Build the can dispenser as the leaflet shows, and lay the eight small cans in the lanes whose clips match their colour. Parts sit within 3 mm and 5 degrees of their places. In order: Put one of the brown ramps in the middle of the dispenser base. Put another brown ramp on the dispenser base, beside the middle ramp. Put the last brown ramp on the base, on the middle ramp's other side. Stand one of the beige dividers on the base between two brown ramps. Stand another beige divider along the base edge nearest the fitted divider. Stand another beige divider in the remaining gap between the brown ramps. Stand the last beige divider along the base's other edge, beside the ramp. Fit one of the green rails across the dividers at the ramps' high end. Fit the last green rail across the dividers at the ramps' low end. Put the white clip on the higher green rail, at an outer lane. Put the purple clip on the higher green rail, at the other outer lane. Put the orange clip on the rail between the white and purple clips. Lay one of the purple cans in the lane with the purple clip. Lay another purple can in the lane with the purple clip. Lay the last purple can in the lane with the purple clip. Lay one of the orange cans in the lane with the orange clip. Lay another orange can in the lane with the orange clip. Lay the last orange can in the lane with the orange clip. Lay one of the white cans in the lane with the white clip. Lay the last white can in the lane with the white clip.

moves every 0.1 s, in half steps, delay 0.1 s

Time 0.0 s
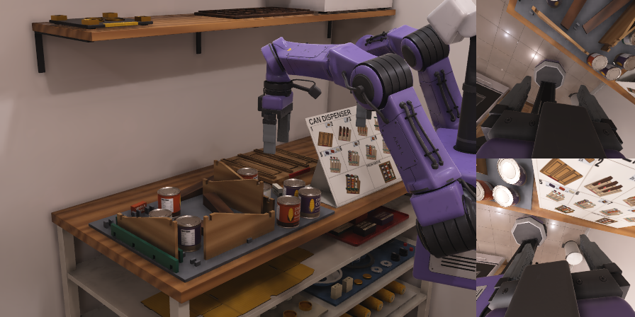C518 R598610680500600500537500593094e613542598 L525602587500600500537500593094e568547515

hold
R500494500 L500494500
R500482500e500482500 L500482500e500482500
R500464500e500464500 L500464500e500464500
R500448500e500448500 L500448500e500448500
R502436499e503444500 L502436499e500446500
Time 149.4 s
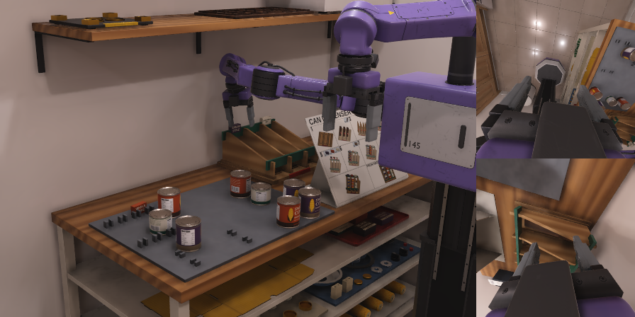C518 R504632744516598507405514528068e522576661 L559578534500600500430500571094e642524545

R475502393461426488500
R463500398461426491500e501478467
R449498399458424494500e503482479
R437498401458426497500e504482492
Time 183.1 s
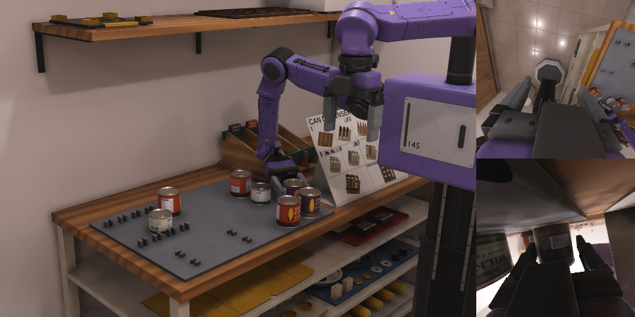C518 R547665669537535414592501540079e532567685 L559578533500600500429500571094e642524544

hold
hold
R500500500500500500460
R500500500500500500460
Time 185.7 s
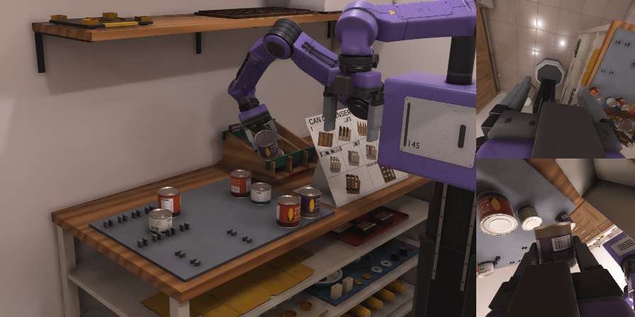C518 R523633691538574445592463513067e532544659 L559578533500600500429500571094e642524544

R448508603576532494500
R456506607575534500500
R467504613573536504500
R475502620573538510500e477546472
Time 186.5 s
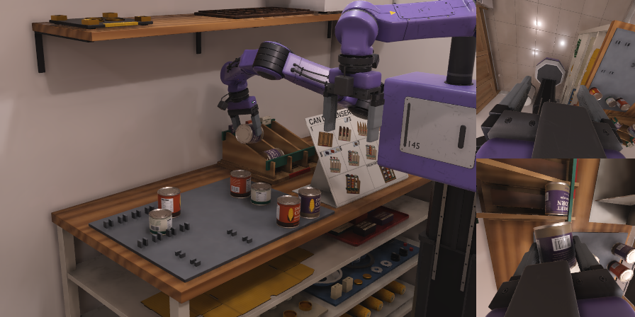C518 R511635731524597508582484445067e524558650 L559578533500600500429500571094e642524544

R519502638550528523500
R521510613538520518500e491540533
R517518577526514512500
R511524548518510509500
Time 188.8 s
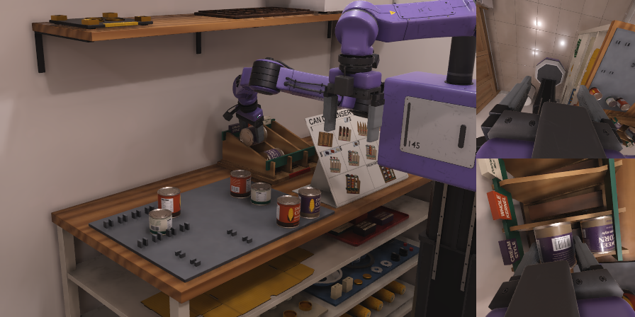C518 R514646757514591538570518431067e521571657 L559578533500600500429500571094e642523544

R502566499
R502552499e499524511
R502538499e499520508
Re498516501
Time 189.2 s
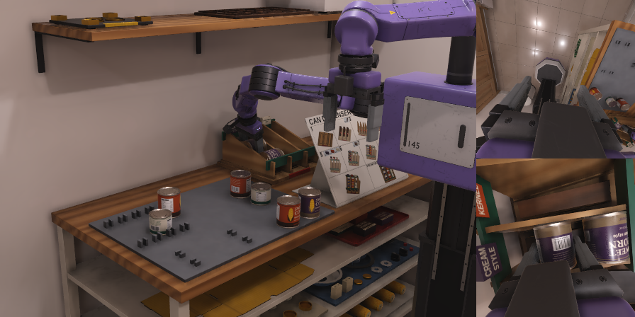C518 R514658757514592538570518431067e521575660 L559578533500600500429500571094e642524544

R500508497500500500510
R502500499500500500506
hold
hold
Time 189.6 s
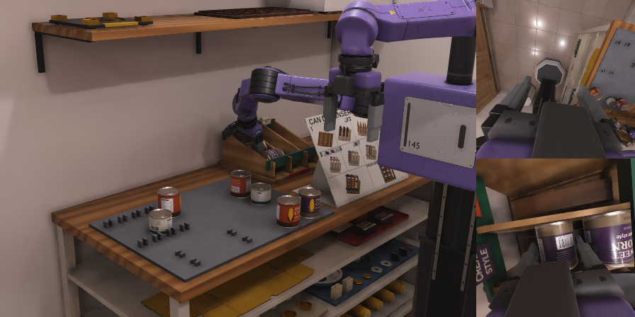C518 R514660757514592538570518431073e521577660 L559578533500600500429500571094e642524544

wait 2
R500494500
R503474495
R506450492
R508428494
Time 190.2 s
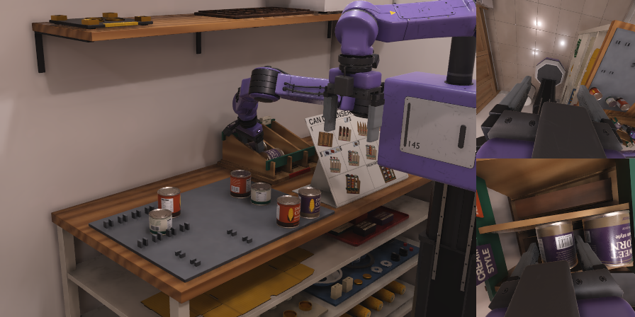C518 R514658757514591538570518431073e521577660 L559578533500600500429500571094e642524544

R506418498
R502424493
R500440482
R494464445499500498500
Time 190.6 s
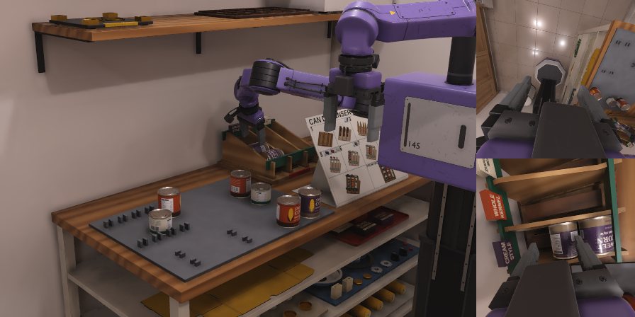C518 R515645756514591538570518431073e521571656 L559578533500600500429500571094e642524544

R491484408496496495513e500486419
R489498371482484484500e505480412
R495502353466472471500e510478424
R502502353452462464500
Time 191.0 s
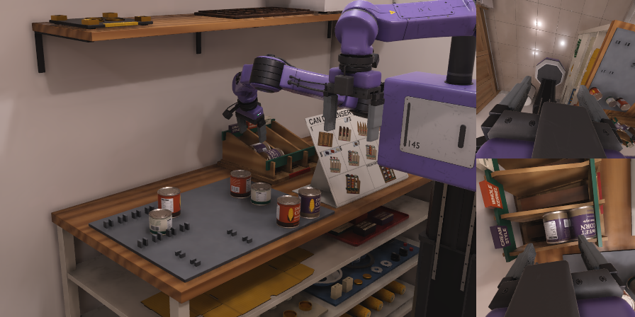C518 R514641743515592536573514433086e522567644 L559578533500600500429500571094e642524544

R509502360445458462500
R514502374441456466500
R518500381439454470500
R523500387435456476500e513460513
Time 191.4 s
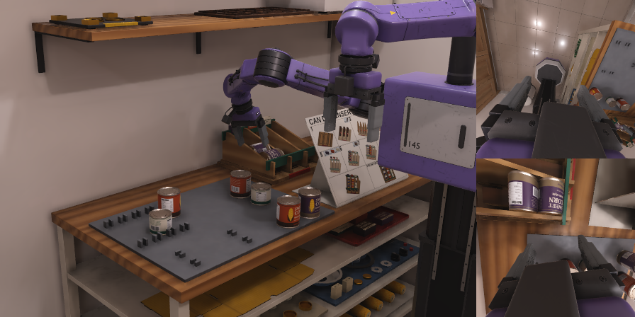C518 R515641719529595513586481453086e524560637 L559578533500600500429500571094e642524544

R527498392434456480500
R532498398432458484500
R537496401430458488500
R543496405428460492500e514466535
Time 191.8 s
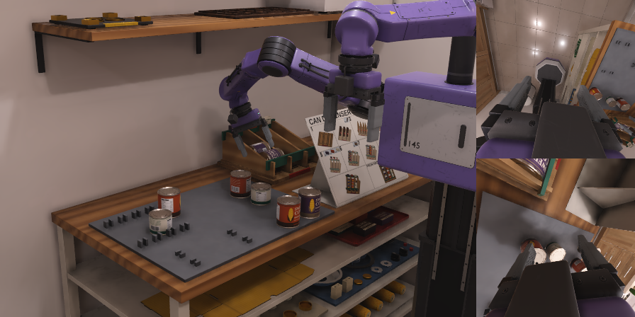C518 R519641700541590487590458489086e527553639 L559578533500600500429500571094e642523544

R547494403428462495500e514470535
R553494404426464499500e514472538
R560492403424468503500e516472541
R569492401423470507500e516474541
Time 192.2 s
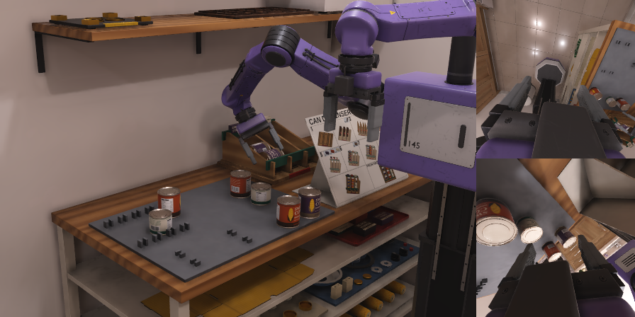C518 R527640683550578462586458528086e530547644 L559578533500600500429500571094e642524544

R579492401422474510500e516476538
R590492396425476513500
R598492395432482515500
R594496404452488511500
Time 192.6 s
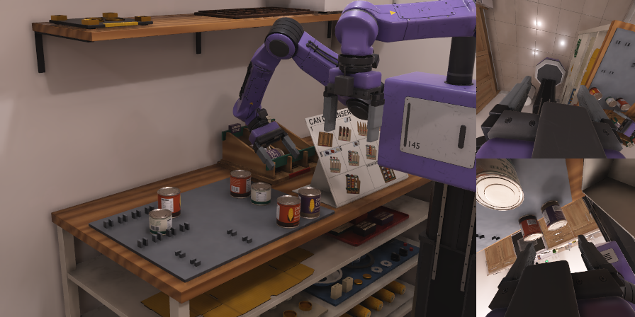C518 R540639666555558440581483556086e533542650 L559578533500600500429500571094e642524544

R583504421474494506500e507490489
R560524444e494508487
R539542465497500500500e482524497
R518550485e478534511
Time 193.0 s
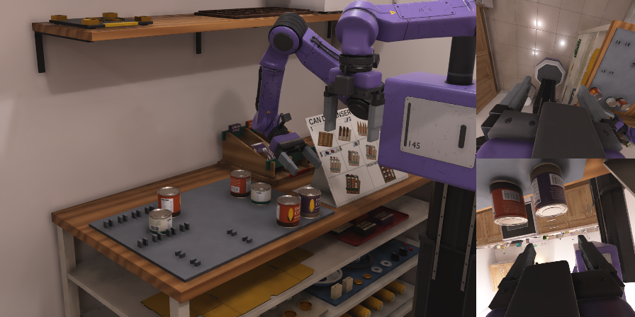C518 R555639652555548432578500563086e534540650 L559578533500600500429500571094e642524544

R505544496e479532515
R500528503
hold
hold
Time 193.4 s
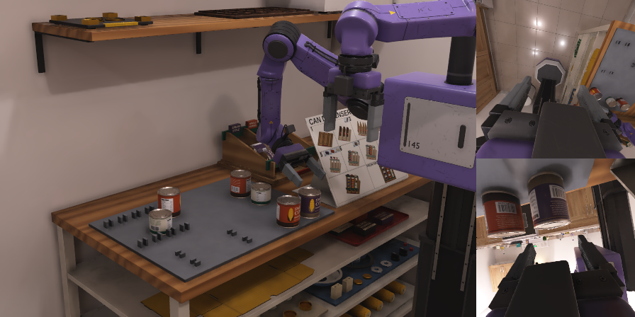C518 R556647650555547431578500562086e531545652 L559578533500600500429500571094e642524544

hold
hold
R498520501
R498542504
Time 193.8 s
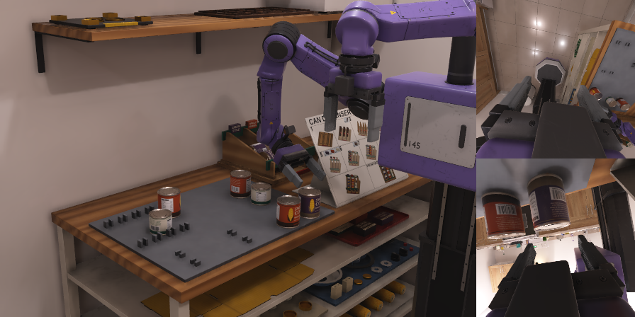C518 R557647650555547431578500562086e530546652 L559578533500600500429500571094e642524544

R500562503
R498570501
R500572500
R500570500e481558527
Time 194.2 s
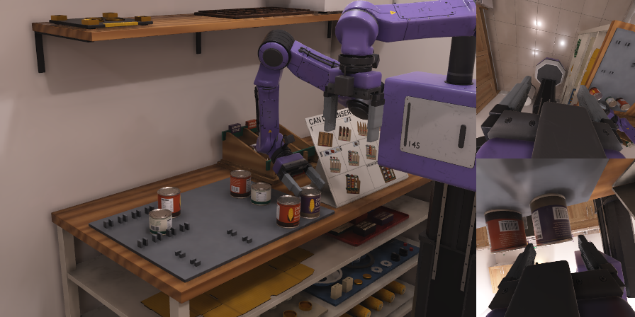C518 R556656650555547431578500563086e527553657 L559578533500600500429500571094e642523544

R500558500
R500542500
R500524500
hold
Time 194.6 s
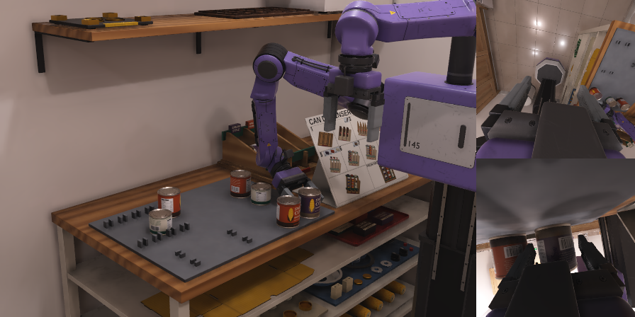C518 R556667650555547431578500562086e524562661 L559578533500600500429500571094e642524544

hold
hold
R500498500501500502460
R500500500500500500460
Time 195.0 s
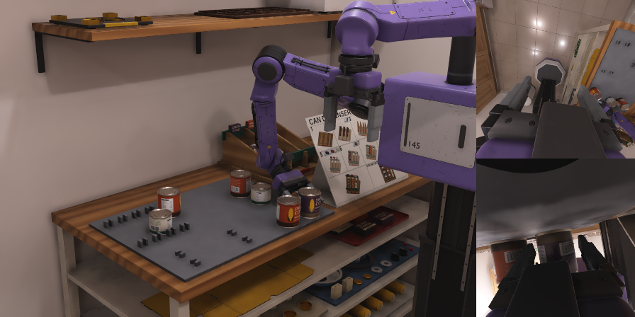C518 R556668650555547431578500562086e524563662 L559578533500600500429500571094e642524544

R500500500500500500460
R500500500500500500490
R500500500500500500490
R500500500500500500490
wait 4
R500474500
R500442500
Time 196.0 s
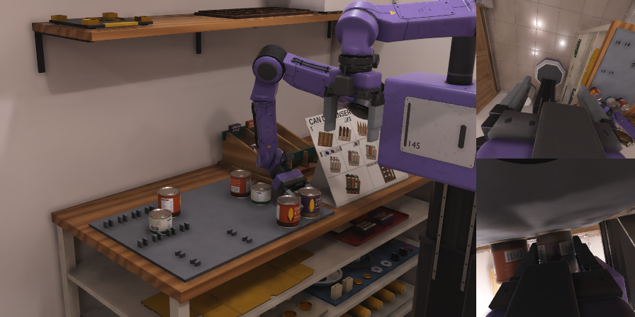C518 R556668650555547431578500562068e524563662 L559578533500600500429500571094e642524544

R502400499497500500500
R503374497e539402447
R503366500503500497500e550398435
R495374507512502493500e557406431
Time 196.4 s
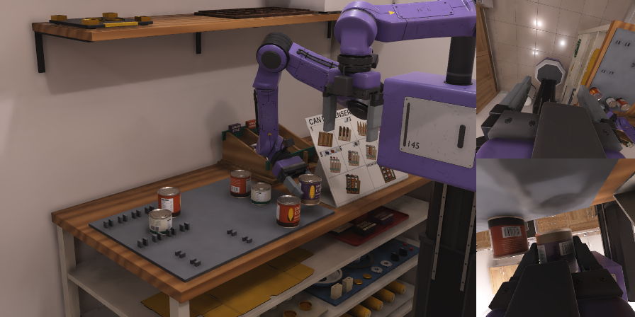C518 R556655650555548431578500562068e528551656 L559578533500600500429500571094e642524544

R470394530524504488500e551428442
R444416557534506485500e538454458
R415442586546510483500e514484476
R401466603554514481500e493510488
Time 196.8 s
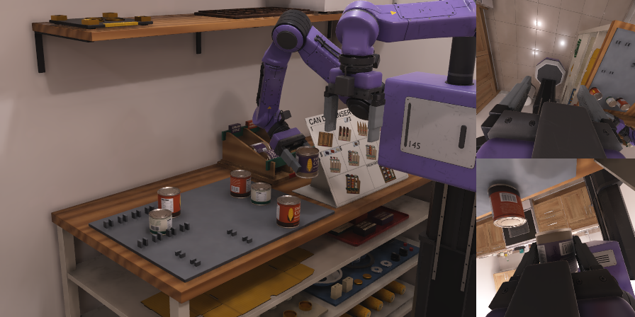C518 R552635654556553436579489560068e537537644 L559578533500600500429500571094e642524544

R394486614563518482500e475530495
R397498620568522482500e466544500
R405504623574526485500e463552499
R413506627578528490500e463556499
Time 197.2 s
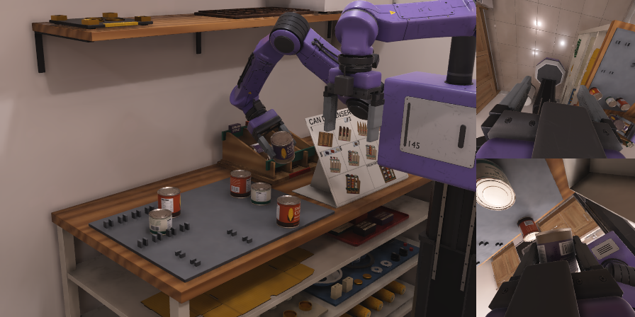C518 R535631673557567452582461543068e534540643 L559578533500600500429500571094e642524544

R426506630579530494500e464556501
R434506633577532498500e467558504
R444504635575536503500e469558510
R453504641576538507500
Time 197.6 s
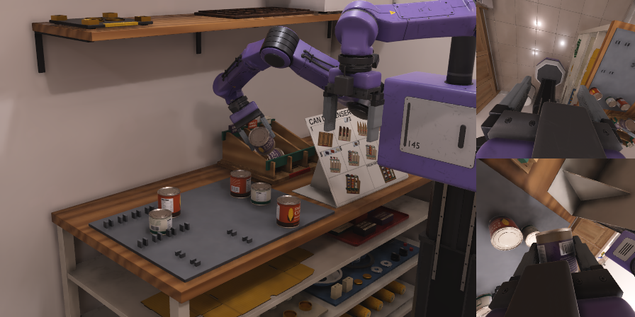C518 R521632695554581476584446506068e528549644 L559578533500600500429500571094e642523544

R461502647574538511500
R470502655572538515500
R480500660568538519500e482558541
R487500662565536522500
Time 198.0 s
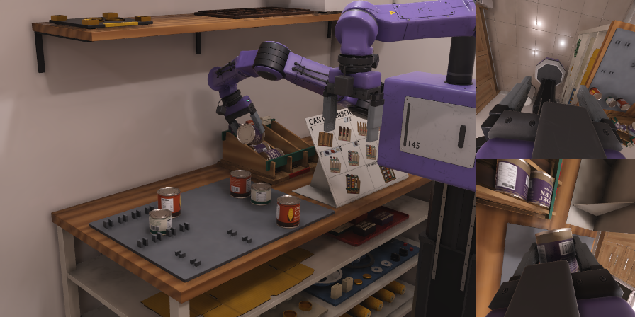C518 R513633720547588501583456464068e524559648 L559578533500600500429500571094e642524544

R495500663558532522500
R498500657550528523500
R505504637538522521500
R506510610528516515500
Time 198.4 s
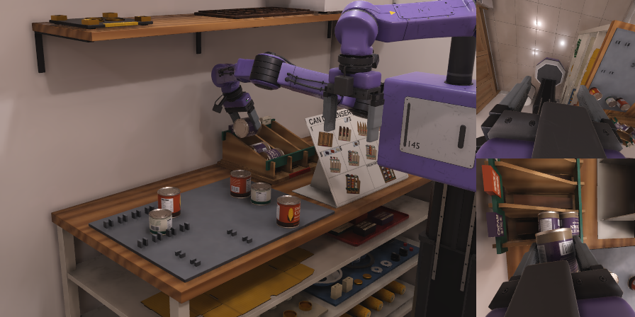C518 R511633748539589523576484437068e522568659 L559578533500600500429500571094e642524544

R506518576519510510500
R504524546514506507500
R502518522
R501510507
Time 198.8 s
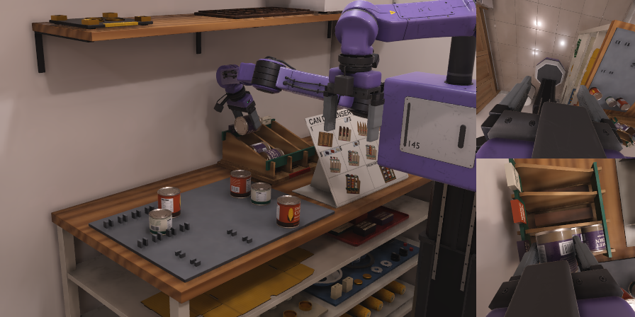C518 R512636763534588532571498430068e523573668 L559578533500600500429500571094e642524544

R501500502501500502500
hold
hold
R503498500
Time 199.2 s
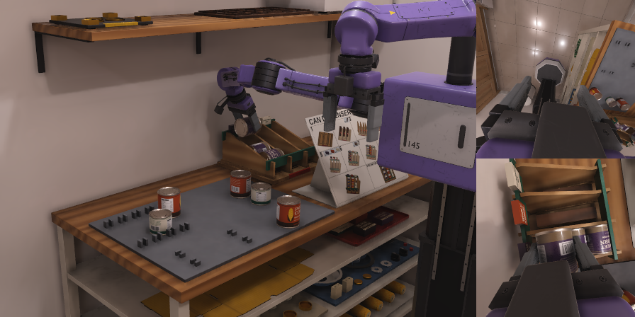C518 R512637764533588533571500430068e523573669 L559578533500600500429500571094e642524544

R504504499
R504526499503500500500
R504548499e496526498
R503556500
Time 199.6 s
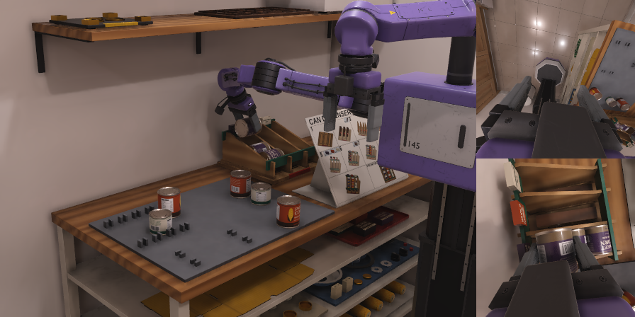C518 R512639764533588534571500430068e523574669 L559578533500600500429500571094e642524544

R503548500500500500500
R500528500
R502512499500500500510
R502502499500500500504
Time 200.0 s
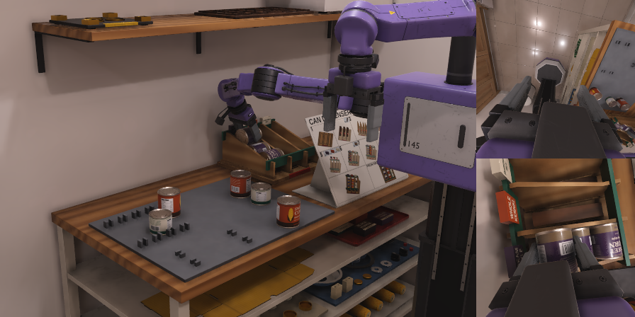C518 R512648764533588534571500429068e523578669 L559578533500600500429500571094e642524544

hold
hold
R506500495497500500504
hold
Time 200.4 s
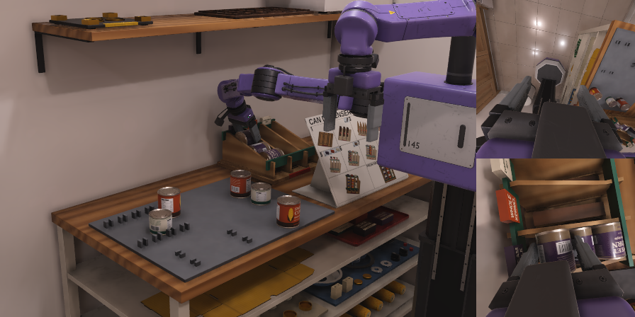C518 R512648765533588535571501430073e523578670 L559578533500600500429500571094e642524544

R505496496500500500503
R505498496
R503498497499500498504
hold
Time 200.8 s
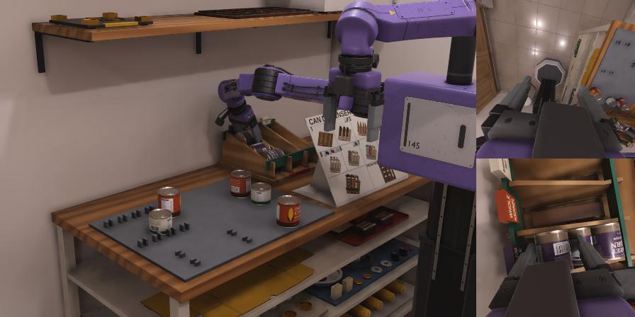C518 R512648764533588535571501430082e523578669 L559578533500600500429500571094e642524544

hold
hold
R503492497
R503470497
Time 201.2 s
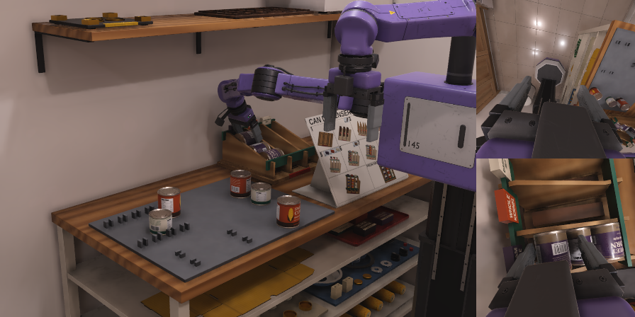C518 R512648764533588534571500430086e523578670 L559578533500600500429500571094e642524544

R503446497
R503428500
R501424502
R502434496
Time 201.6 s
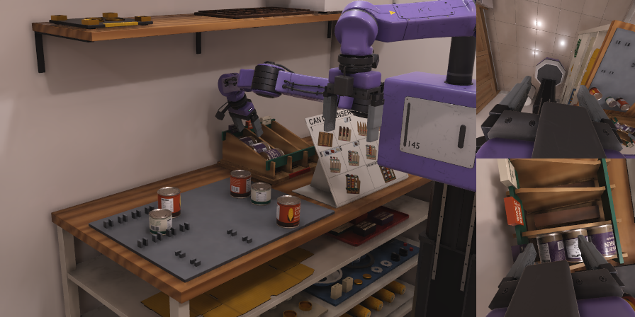C518 R512641764533588534571500430086e523575669 L559578533500600500429500571094e642524544

R499450483
R495472450503502500500e489488439
R489490415
R489500390485494497500
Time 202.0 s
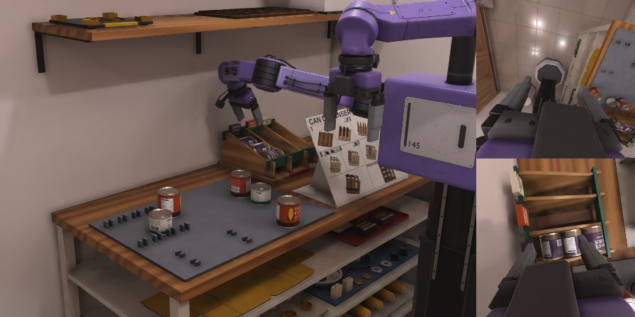C518 R512631762533588534571501430086e523571665 L559578533500600500429500571094e642524544

R491504383458486493500
R494504396435478491500
R496504414424474493500
R495504429421470498500
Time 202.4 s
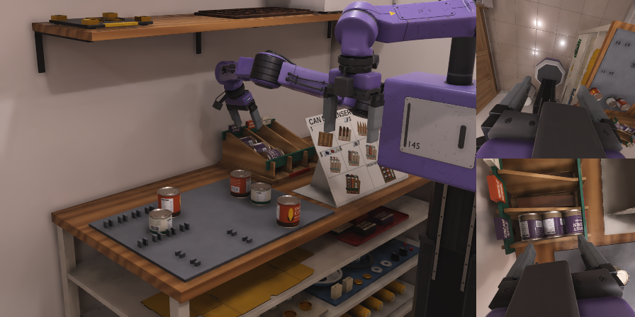C518 R510631742533592520575487436086e523564655 L559579532500600500429500571094e642524544

R493502433420470504500
R492498431422470510500e530476577
R494496430423472514500
R495496431424474519500
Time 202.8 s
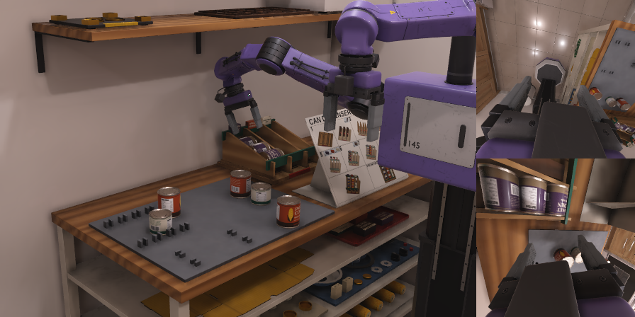C518 R509632730532593483585463462086e528557668 L559578533500600500429500571094e642524544

R493496433425476523500
R492494437426478527500
R490492435426478533500e532512567
R491492432426482536500e526520556
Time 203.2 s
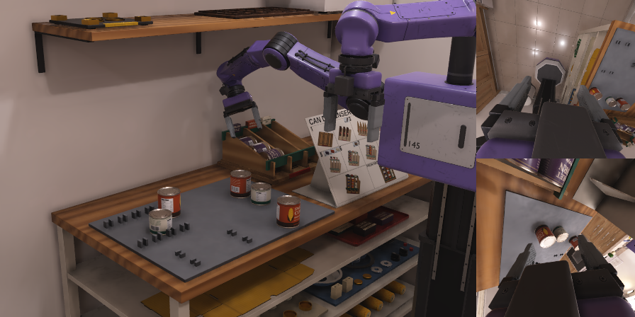C518 R508631719526581448593465492086e533555680 L559578533500600500429500571094e642524544

R490490425427484540500e517522543
R488490414434488542500e513508525
R488490401444492539500e504494502
R487496394464498525500e490478469
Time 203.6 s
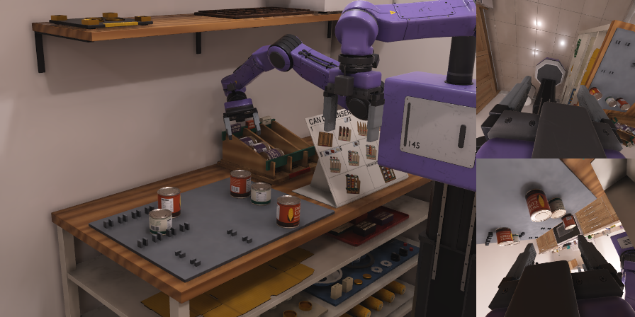C518 R506629706517558420598488513086e537558687 L559578533500600500429500571094e642524544

R488506398485500510500
R493530425
R495552457
R498576486
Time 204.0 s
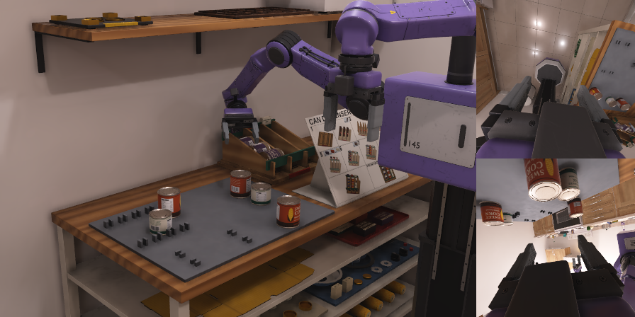C518 R504630689513547413599501515086e535554681 L559578533500600500429500571094e642523544

R498586501
R501578504
R500558503
R502530499
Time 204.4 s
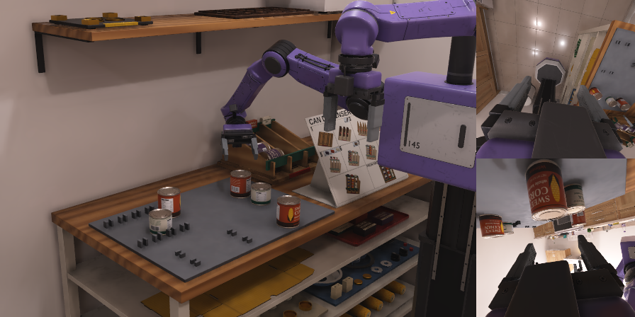C518 R504644688513547412599501515086e532563683 L559578533500600500429500571094e642523544

hold
hold
R500500500
hold
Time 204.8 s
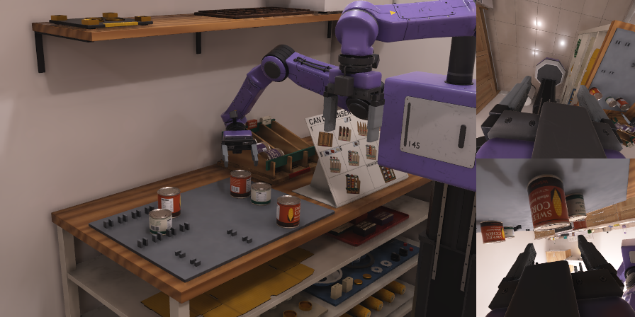C518 R504647688513547413599501515086e532565684 L559578533500600500429500571094e642523544

R500504500
R500520500e496518501
R500540500500500497500
R500560500
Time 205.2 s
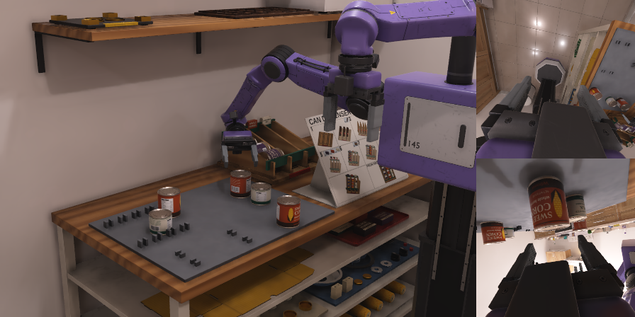C518 R504648688513547413599501515086e532566684 L559578533500600500429500571094e642524544

R500570500
R500574500
R501570502
R500558500501500502500
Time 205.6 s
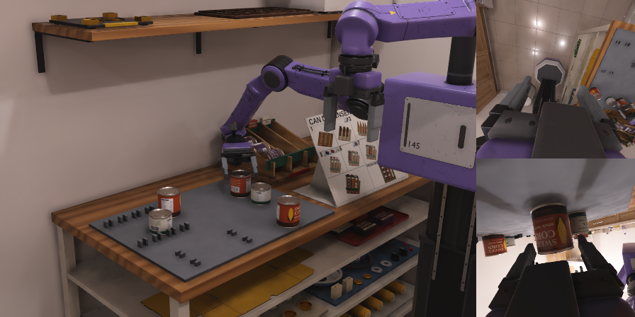C518 R504660688514547413599499515086e533575688 L559578533500600500429500571094e642524544

R500542500
hold
R500510500
R500502500
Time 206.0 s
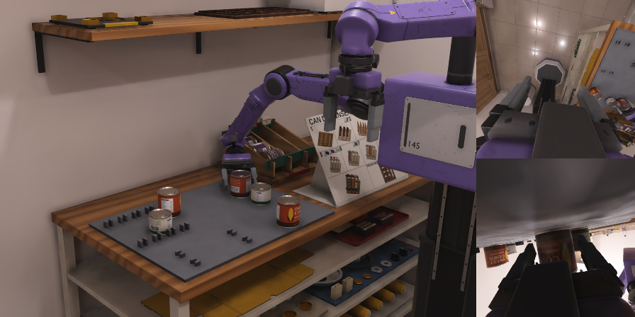C518 R504668688514547413599500515086e535582692 L559578533500600500429500571094e642524544

hold
hold
R500498500500500500460
R500498500500500500460
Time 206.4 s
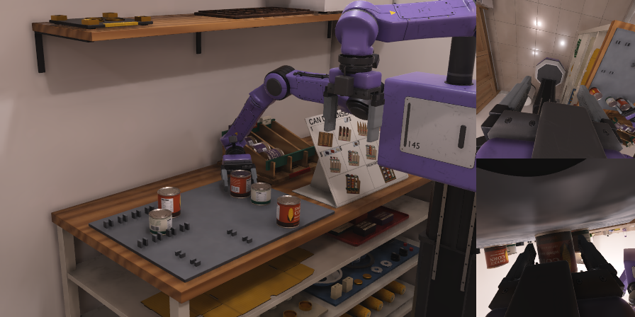C518 R504668688513547413599500515081e535582692 L559578533500600500429500571094e642524544

R500500500500500500460
R500498500500500500490
R502498499500500500490
R502498499500500500490
hold
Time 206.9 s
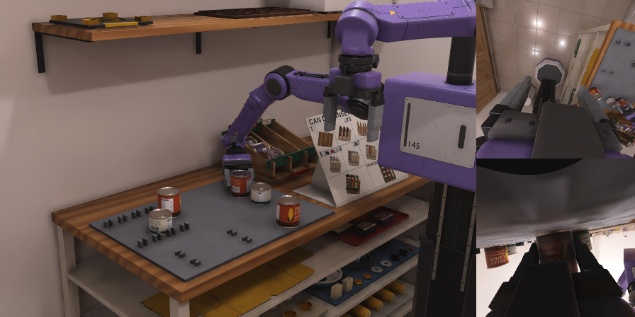C518 R504668688513547413599500515068e535582692 L559578533500600500429500571094e642524544

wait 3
R500474500
R500446500503500497500
R505410506517500489500
R511388517530502477500
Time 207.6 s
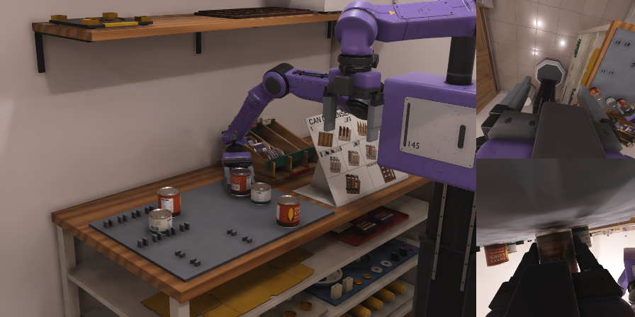C518 R504665688513548413599499515068e533578690 L559578533500600500429500571094e642524544

R524380538544506469500
R537386560551508465500
R551408583559512464500e488440419
R558428600564514465500e485468426
